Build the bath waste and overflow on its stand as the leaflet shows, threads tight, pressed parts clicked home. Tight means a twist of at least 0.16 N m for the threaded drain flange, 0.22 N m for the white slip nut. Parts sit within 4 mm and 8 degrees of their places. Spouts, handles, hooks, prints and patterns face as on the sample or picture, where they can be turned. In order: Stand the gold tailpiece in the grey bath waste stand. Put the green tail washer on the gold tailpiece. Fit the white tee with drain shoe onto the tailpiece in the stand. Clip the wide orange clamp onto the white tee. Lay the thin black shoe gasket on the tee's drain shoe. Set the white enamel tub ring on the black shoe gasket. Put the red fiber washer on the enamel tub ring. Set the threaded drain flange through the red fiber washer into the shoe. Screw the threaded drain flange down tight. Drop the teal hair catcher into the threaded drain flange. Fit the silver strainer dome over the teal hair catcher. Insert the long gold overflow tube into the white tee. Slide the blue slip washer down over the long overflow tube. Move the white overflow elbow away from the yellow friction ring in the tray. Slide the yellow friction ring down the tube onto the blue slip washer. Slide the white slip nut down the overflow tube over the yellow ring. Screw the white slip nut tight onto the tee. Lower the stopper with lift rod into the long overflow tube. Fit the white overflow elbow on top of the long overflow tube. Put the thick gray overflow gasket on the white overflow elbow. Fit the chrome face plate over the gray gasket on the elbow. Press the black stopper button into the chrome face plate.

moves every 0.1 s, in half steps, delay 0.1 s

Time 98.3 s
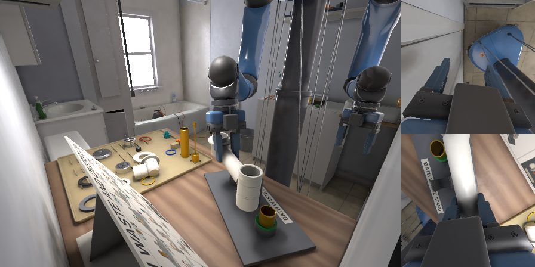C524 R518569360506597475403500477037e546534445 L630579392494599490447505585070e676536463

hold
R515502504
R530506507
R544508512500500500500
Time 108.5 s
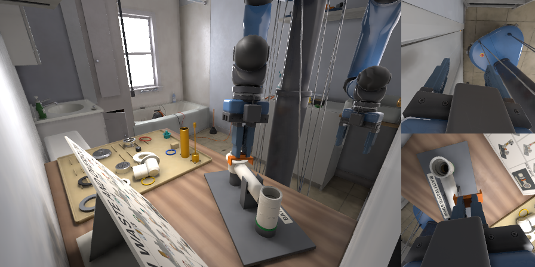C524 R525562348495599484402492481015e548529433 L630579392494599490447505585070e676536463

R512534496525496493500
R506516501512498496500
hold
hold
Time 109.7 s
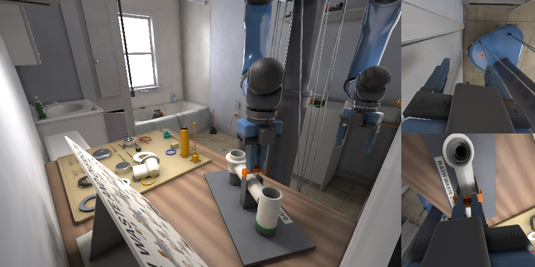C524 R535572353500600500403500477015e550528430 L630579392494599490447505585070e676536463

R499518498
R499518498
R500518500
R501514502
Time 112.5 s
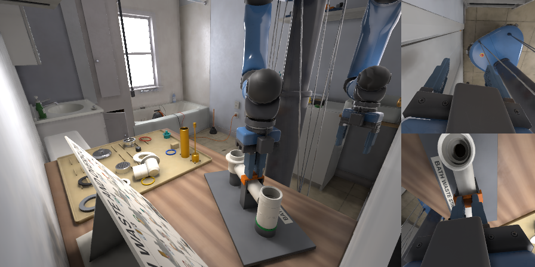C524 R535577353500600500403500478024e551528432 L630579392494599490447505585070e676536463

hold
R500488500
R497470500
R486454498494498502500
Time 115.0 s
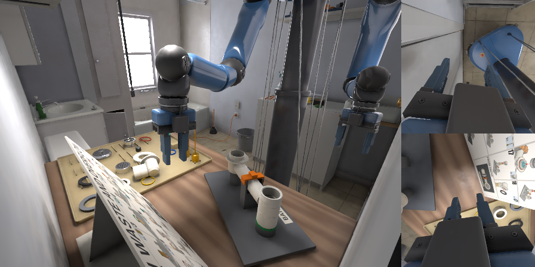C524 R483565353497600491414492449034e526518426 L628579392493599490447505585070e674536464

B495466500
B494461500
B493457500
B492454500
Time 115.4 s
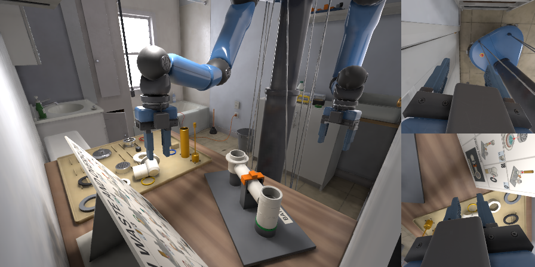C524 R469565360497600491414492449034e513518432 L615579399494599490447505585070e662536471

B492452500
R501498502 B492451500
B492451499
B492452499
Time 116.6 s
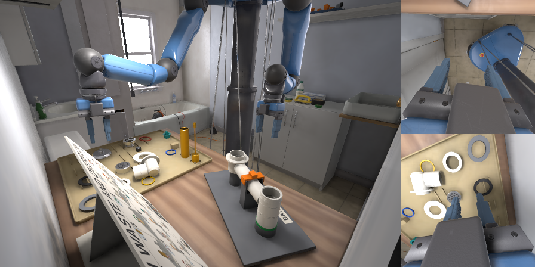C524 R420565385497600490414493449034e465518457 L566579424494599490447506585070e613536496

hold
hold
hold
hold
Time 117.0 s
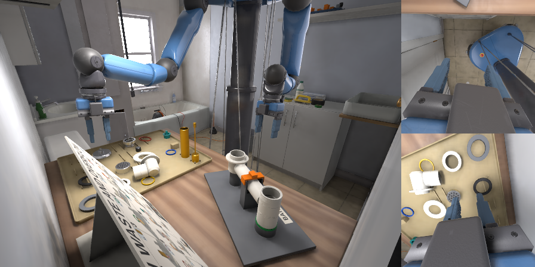C524 R420565385497600491414493449034e464518458 L566579424494599490447505585070e613536496

hold
R498502501 L498502501
R500512500e500512500 L500512500e500512500
R502526499e500528500 L502526499e500530500
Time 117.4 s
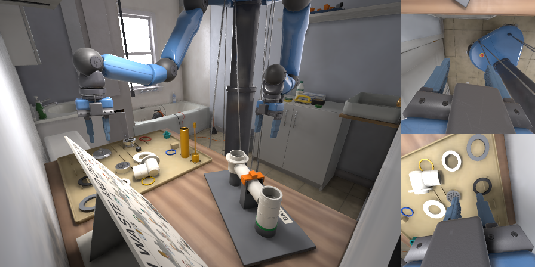C524 R420565385497600490414493449034e464518458 L566579424494599490447505585070e613536496

R503540500e500540500 L502540499e500540500
R502550499e501542502 L500550500e501540502
R500548500e500542500 L500548500e501540502
R498542501e500540500 L500542500e500540500
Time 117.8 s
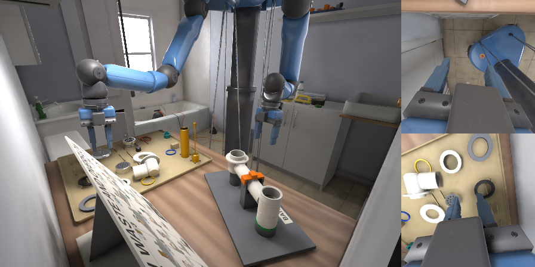C524 R420574385497600491414492449034e464526458 L566588424494599490447505585070e613544496

R498538501e500540500 L501540502e500540500
R501540502e500540500 L501540502e500540500
R500536500e500540500 L500536500e500540500
R500532500e500540500 L500534500e499540498
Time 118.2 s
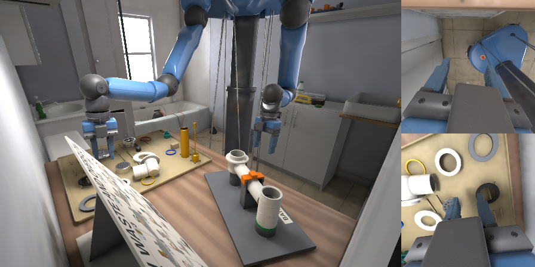C524 R420584385497600491414493449034e464535458 L566597424494599490447505585070e613553496

R500524500e499538498 L500524500e499540498
L500510500
hold
hold
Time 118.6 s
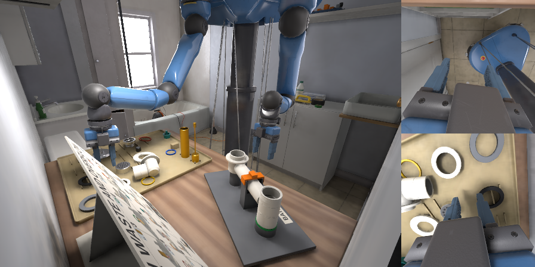C524 R420589385497600491414493449034e464542458 L566603424494599490447505585070e613560496

R501502502
hold
R497502500
R482502499500498500500
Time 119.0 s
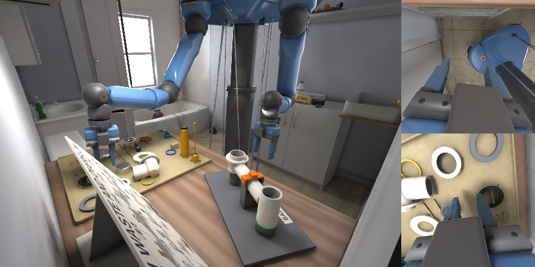C524 R420589385497600491414493449034e464542458 L566603424494599490447505585070e613560496

R463504501498496501500
R440510503497494502500
R425516504497490502500
R441522502498492501500
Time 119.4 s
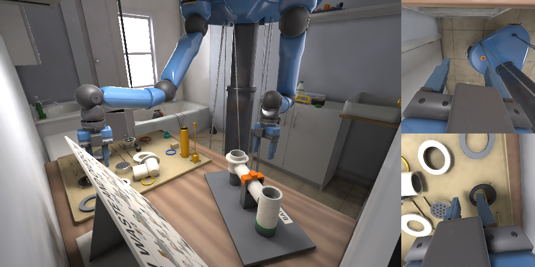C524 R412590386496599490416491447034e460539457 L566603424494599490447505585070e613560496

R466526501498496501500
R486518501500498503500
hold
hold
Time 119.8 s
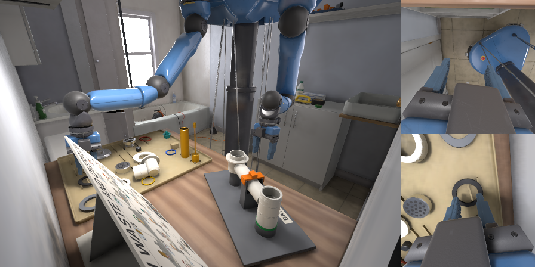C524 R403595386496599489418490443034e455535455 L566603424494599490447505585070e613560496

hold
hold
hold
R500506500500496500483
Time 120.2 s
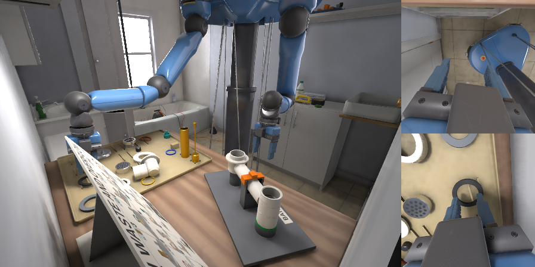C524 R403595386495599489418490443034e455535455 L566603424494599490447505585070e613560496

R500512500498494501500
R499514498500494503500
R500516500500494503500
R499514498500492503500
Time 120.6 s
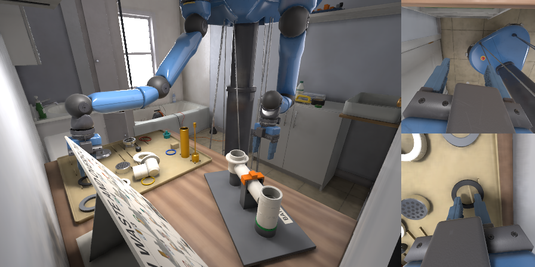C524 R403598386495599488420489441018e455535456 L566603424494599490447505585070e613560496

R500514500500494503500
R499514498
R500516500500498500500
R499514498
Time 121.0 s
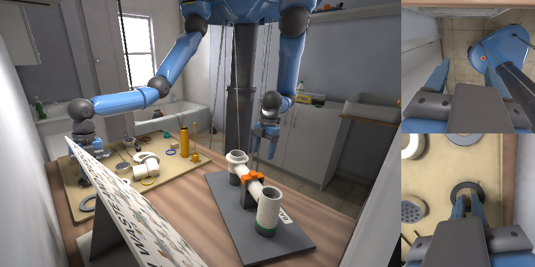C524 R403601385494599488423487437017e455535456 L566603424494599490447505585070e613560496

R499512498500500500512
R500508500
R500502500
hold
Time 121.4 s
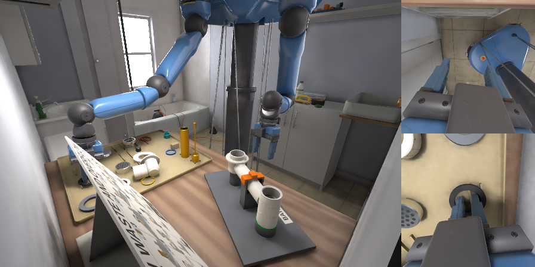C524 R402604385494599488423487437021e455534455 L566603424494599490447505585070e613560496

hold
R501488502
R501476504
R502468506
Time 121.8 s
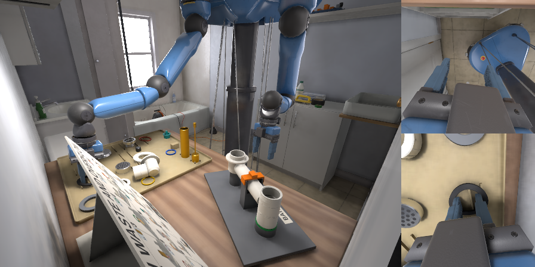C524 R403603385494599488423487437028e455535455 L566603424494599490447505585070e613560496

R504466505
R501478502
hold
R500500500
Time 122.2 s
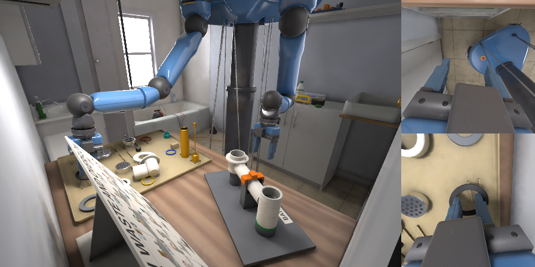C524 R403596386494599487423487437029e456536456 L566603424494599490447505585070e613560496

hold
hold
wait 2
R503498500
hold
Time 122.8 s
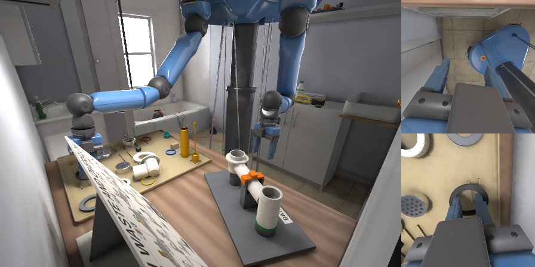C524 R403596386494599488423487437029e456536456 L566603424494599490447505585070e613560496

hold
R500500500
hold
R500496500 L500496500
R500484500e500484500 L500484500e500484500
R500468500e500466500 L500468500e500466500
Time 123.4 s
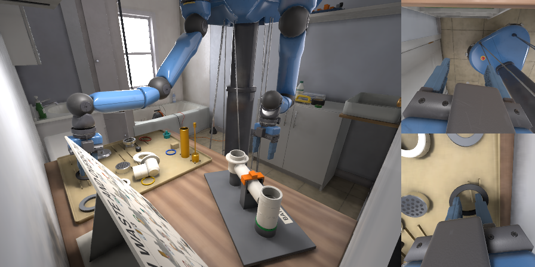C524 R403596386494599488423487437029e456536456 L566602424494599490447505585070e613560496

R500454500e500458500 L501456502e500458500
R501446502e500460500 L501448502e499460498
R500450500e500460500 L501450502e499460498
R500460500e500460500 L500460500e500460500
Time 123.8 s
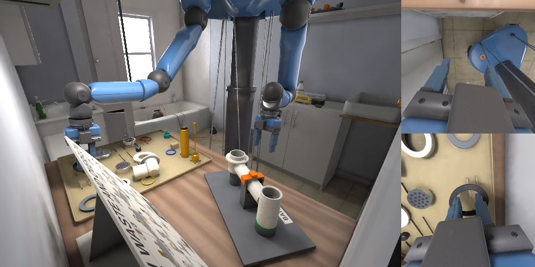C524 R403587386494599488423487437029e456528456 L566593424494599490447505585070e612552496

R500464500e500460500 L500464500e500460500
R500462500e500460500 L500462500e500460500
R500460500e500460500 L500460500e500460500
R500464500e500460500 L500466500e501460502
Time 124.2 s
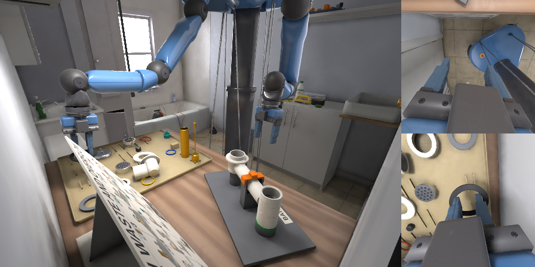C524 R403578386494599488423487437029e456519456 L566584424494599490447505585070e612543496

R501478502e500466500 L500478500e501464502
hold
R500500500
hold
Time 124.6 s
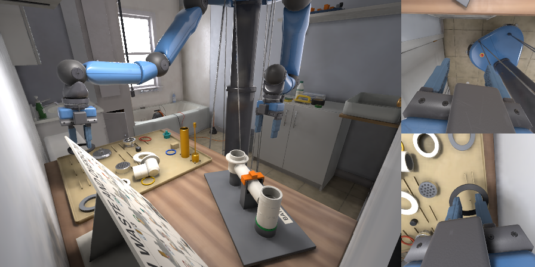C524 R403573386494599488423487437029e456512456 L566579424494599490447505585070e613536496

hold
hold
R519494498
R541492494
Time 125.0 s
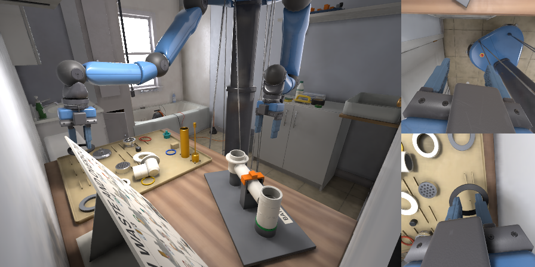C524 R403573386494599488423487437029e456512456 L566579424494599490447505585070e613536496

R567492489502500499500
R588488483
R604486481503498500500
R613488480504498499500
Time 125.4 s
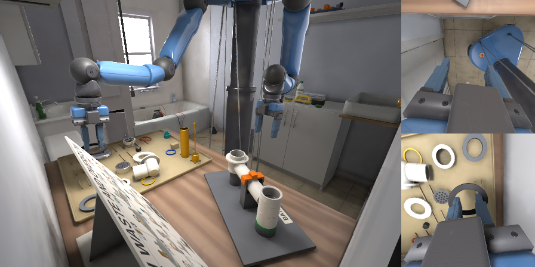C524 R417571383494599488423488437029e464518457 L566579424494599490447505585070e613536496

R615488480
R615488480503498498500
R615490480505498496500
R613490480505498496500
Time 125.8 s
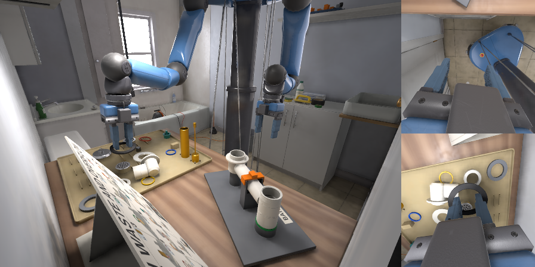C524 R443568379495599491424490435029e476522458 L566579424494599490447505585070e613536496

R614490481505498496500
R615490480505498496500
R614492478505498496500
R614494481505498496500
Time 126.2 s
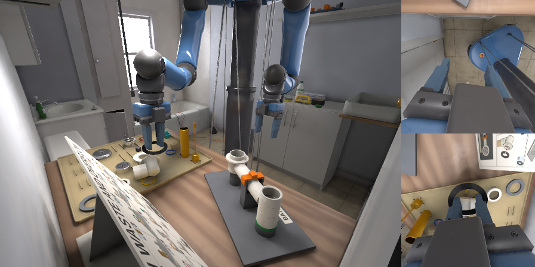C524 R469566374497600494425494434029e485522455 L566579424494599490447505585070e613536496

R615494480503498498500
R614494478503498498500
R615498480503498498500
R613500480503498498500
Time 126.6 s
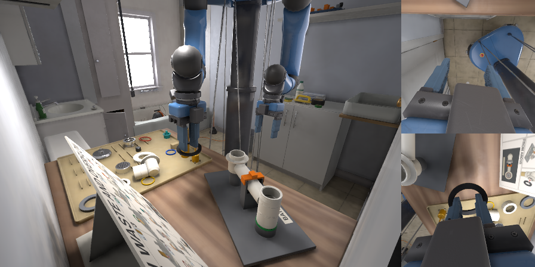C524 R494565370499600498426497433029e496519450 L566579424494599490447505585070e613536496

R607504482
R597506482
R573508487502500499500
R547508492
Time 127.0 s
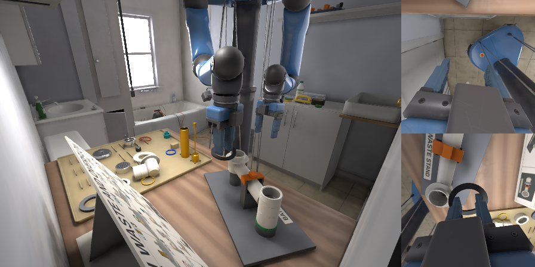C524 R518566365499600499426499432029e506514445 L566579424494599490447505585070e613536496

R520506497
R504502499499498498500
hold
hold
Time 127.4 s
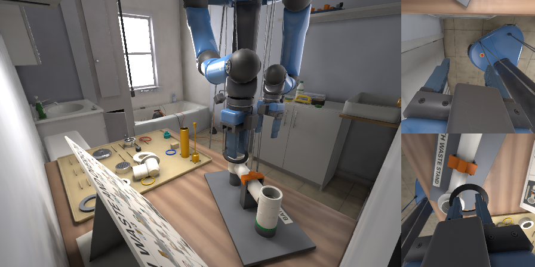C524 R525567364500600500427500432029e509511443 L566579424494599490447505585070e613536496

R500498500
hold
R503500508
R507506525
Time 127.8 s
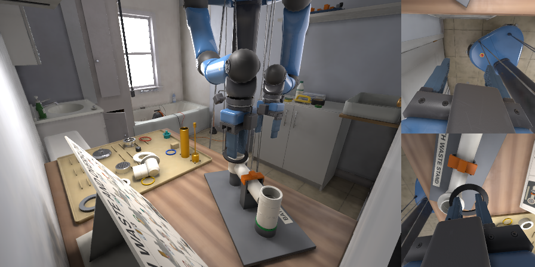C524 R525567364500600500427500432029e509511443 L566579424494599490447505585070e613536496

R511512542
R516516553
R516516553
R513516543
